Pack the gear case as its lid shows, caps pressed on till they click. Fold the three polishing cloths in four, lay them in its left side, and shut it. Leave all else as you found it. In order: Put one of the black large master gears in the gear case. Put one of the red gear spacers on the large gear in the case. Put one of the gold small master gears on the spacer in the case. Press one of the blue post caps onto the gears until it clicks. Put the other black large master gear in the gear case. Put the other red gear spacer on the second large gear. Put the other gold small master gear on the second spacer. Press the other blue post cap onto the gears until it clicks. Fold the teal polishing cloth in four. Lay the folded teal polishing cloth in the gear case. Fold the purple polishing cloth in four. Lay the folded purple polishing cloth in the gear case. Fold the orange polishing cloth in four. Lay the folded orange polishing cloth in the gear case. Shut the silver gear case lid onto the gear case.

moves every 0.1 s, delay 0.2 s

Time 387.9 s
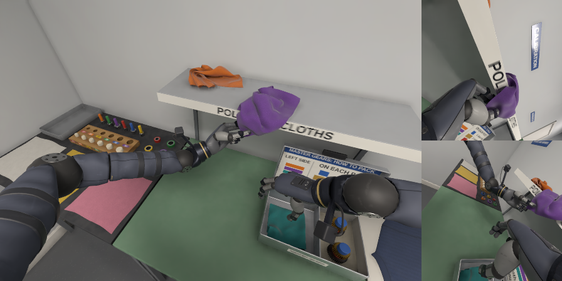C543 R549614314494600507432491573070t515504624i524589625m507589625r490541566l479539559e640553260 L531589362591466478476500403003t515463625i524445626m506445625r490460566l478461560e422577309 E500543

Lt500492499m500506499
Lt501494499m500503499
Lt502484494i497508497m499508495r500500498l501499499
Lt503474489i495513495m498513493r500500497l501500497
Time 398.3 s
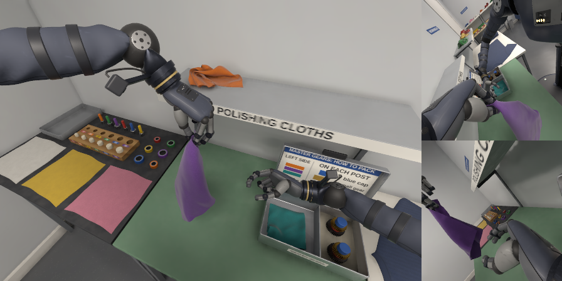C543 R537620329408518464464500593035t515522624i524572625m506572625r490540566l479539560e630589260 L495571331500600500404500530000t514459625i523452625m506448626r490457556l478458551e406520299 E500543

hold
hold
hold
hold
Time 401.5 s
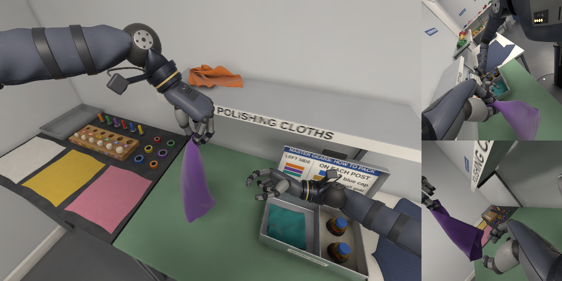C543 R537620329408518465464500593035t515522624i524572625m506572625r490540566l479539560e630590260 L495572332500600500405500532000t514459625i523452625m506448626r490457556l478458551e407521300 E500543

hold
hold
hold
hold
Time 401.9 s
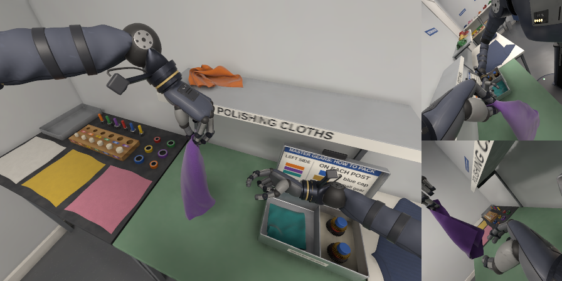C543 R537620329408518465464500593035t515522624i524572625m506572625r490540566l479539560e630590260 L495572332500600500405500532000t514459625i523452625m506448626r490457556l478458551e407521300 E500543

hold
hold
hold
hold
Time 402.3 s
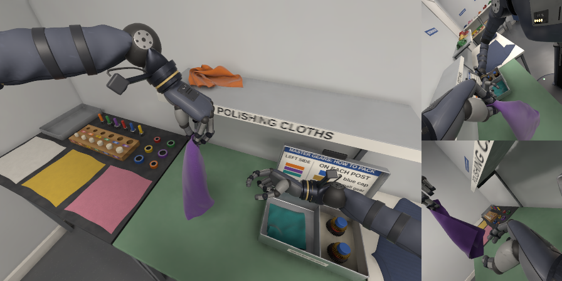C543 R537620329408518465464500593035t515522624i524572625m506572625r490540566l479539560e630590260 L495572332500600500405500532000t514459625i523452625m506448626r490457556l478458551e407521300 E500543

hold
hold
hold
hold
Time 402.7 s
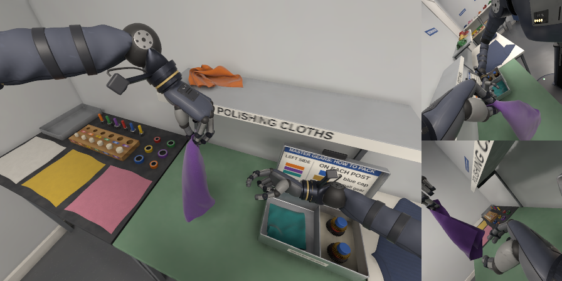C543 R537620329408518465464500593035t515522624i524572625m506572625r490540566l479539560e630590260 L495572332500600500405500532000t514459625i523452625m506448626r490457556l478458551e407521300 E500543

hold
hold
hold
hold
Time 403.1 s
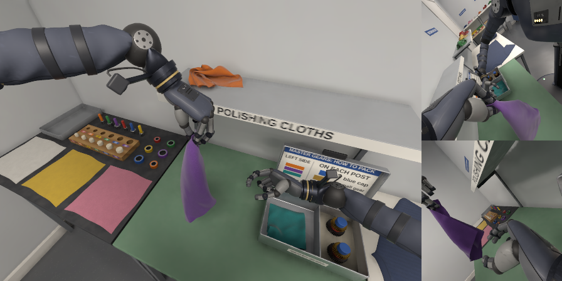C543 R537620329408518465464500593035t515522624i524572625m506572625r490540566l479539560e630590260 L495572332500600500405500532000t514459625i523452625m506448626r490457556l478458551e407521300 E500543

hold
hold
hold
hold
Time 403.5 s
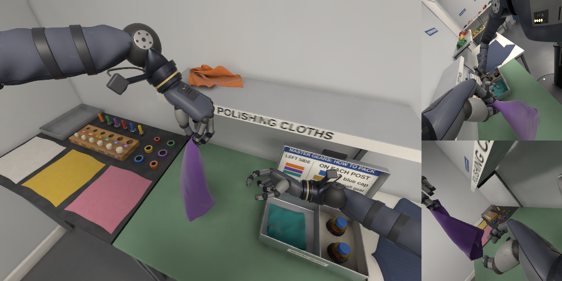C543 R537620329408518465464500593035t515522624i524572625m506572625r490540566l479539560e630590260 L495572332500600500405500532000t514459625i523452625m506448626r490457556l478458551e407521300 E500543

hold
hold
hold
hold
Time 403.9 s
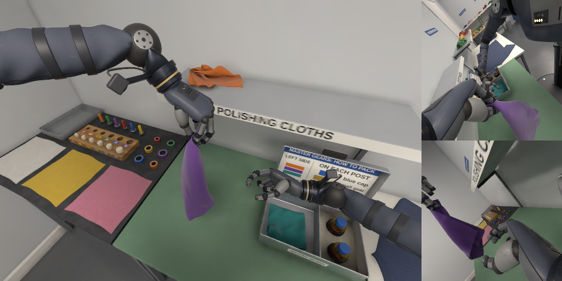C543 R537620329408518465464500593035t515522624i524572625m506572625r490540566l479539560e630590260 L495572332500600500405500532000t514459625i523452625m506448626r490457556l478458551e407521300 E500543

hold
hold
hold
hold
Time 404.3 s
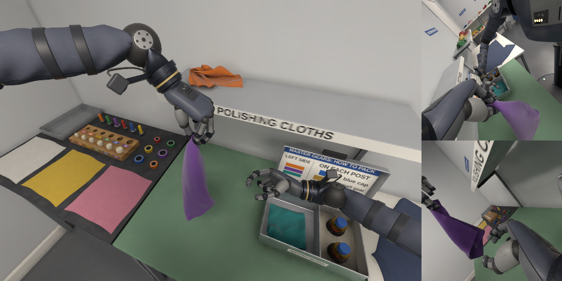C543 R537620329408518465464500593035t515522624i524572625m506572625r490540566l479539560e630590260 L495572332500600500405500532000t514459625i523452625m506448626r490457556l478458551e407521300 E500543

hold
hold
hold
hold
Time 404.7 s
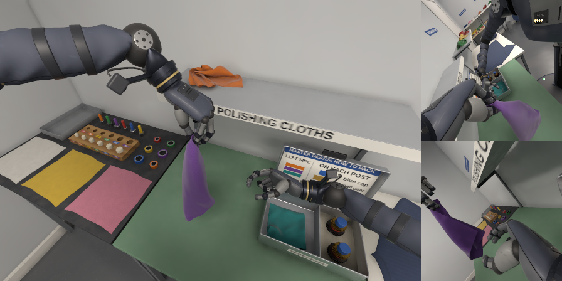C543 R537620329408518465464500593035t515522624i524572625m506572625r490540566l479539560e630590260 L495572332500600500405500532000t514459625i523452625m506448626r490457556l478458551e407521300 E500543

hold
hold
L500500500500501500500
R498498500500499501500 L500500498500503500500
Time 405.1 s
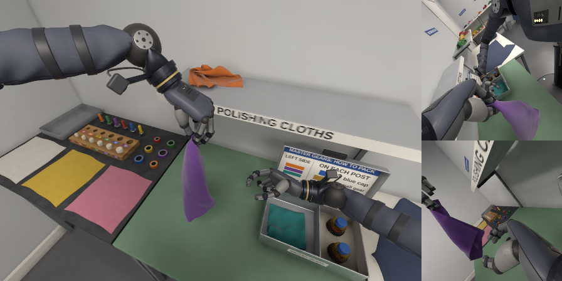C543 R537620329408518465464500593035t515522624i524572625m506572625r490540566l479539560e630590260 L495572332500600500405500532000t514459625i523452625m506448626r490457556l478458551e407521300 E500543

R495497501500498501500e496505502 L499500497500504500500
R493496502500497501500e495507504 L499500496500506500500
R491495502499497501500e494506506 L498500494500508500500
R491494503499496500500e494506507 L497500493500510500500
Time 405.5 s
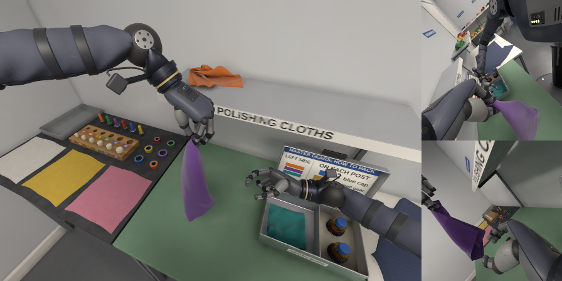C543 R536619329409517463463500593035t515522624i524572625m506572625r490540566l479539560e629591260 L495572331500600500406500535000t514459625i523452625m506448626r490457556l478458551e407521300 E500543

R490495503500496500500 L497499493500510500500
R489495503500496501500 L498500494500510500500
R489494502500496501500e492507508 L498500494500511500500
R489496502499496501500e491509507 L497500494500511501500
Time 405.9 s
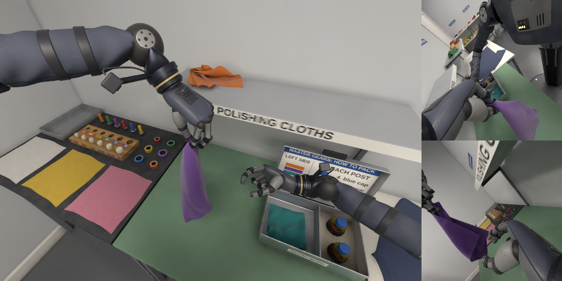C543 R533617330410516459458500591035t515522624i524572625m506572625r490540566l479539560e627594263 L494572329500600500411500546000t514459625i523452625m506448626r490457556l478458551e408523301 E500543

R490496502499496501500e491508507 L497499494500510501500
R490496502500496501500e491507508 L498499494500510500500
R489496502500496501500e490507508 L498500494500510500500
R489497503500497501500 L497500494500510500500
